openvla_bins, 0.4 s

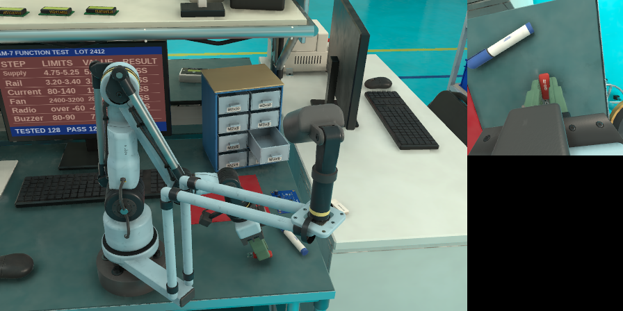R 65 220 1163, 36 77 52, 11 52 -85, 17. Camera 827, 2 -85 -52

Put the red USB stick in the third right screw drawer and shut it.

136 65 150 128 72 90 0
